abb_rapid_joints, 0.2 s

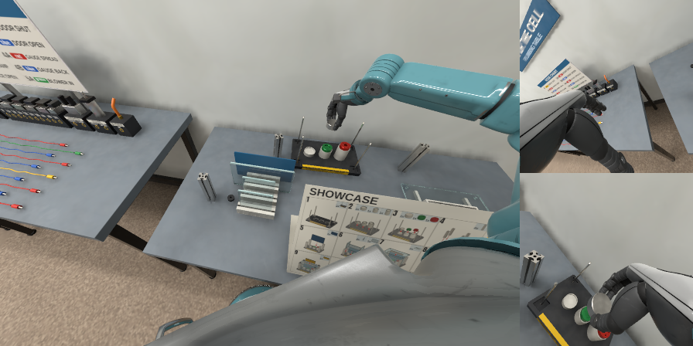R joints 94 75 -92 101 59 -62 55, 529 -447 1020, 0 0 -100, 94 -34 0, 36, tips 15 19 124, 24 70 126, 6 70 125. L joints 67 70 -19 118 77 -105 34, 424 378 1212, 0 0 -100, -100 0 0, 96, tips 15 12 123, 21 -106 124, 4 -106 125. Torso joints 342. Base. Head -20 52. Camera 128 -25 1391, 58 -21 -79, -34 -94 0
T_ROB_R: MoveAbsJ [93.5,74.8,-92.2,101.1,58.9,-61.7,55.0], vmax, fine, tool0;
T_ROB_R: g_MoveTo 36.2;
T_ROB_R: Set_thumb [15.1,19.0,124.3];
T_ROB_R: Set_index [24.3,70.0,125.7];
T_ROB_R: Set_middle [6.5,70.4,125.2];
T_ROB_L: MoveAbsJ [67.2,70.2,-18.5,118.3,77.4,-104.6,34.1], vmax, fine, tool0;
T_ROB_L: g_MoveTo 96.0;
T_ROB_L: Set_thumb [15.2,12.0,123.1];
T_ROB_L: Set_index [21.2,-105.7,124.2];
T_ROB_L: Set_middle [4.1,-106.2,125.3];
Set_torso [341.9];
Set_base [0.0,0.0,0.0];
Set_head [-19.9,51.9];

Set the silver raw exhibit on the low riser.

T_ROB_R: MoveAbsJ [93.5,75.0,-92.2,101.1,59.0,-61.6,54.8], vmax, fine, tool0;
T_ROB_R: g_MoveTo 21.7;
T_ROB_R: Set_thumb [17.1,45.9,117.3];
T_ROB_R: Set_index [22.1,55.7,121.4];
T_ROB_R: Set_middle [6.0,58.6,120.8];
T_ROB_L: MoveAbsJ [67.3,70.2,-18.5,118.7,77.4,-104.8,34.4], vmax, fine, tool0;
Set_base [18.5,22.4,-1.3];
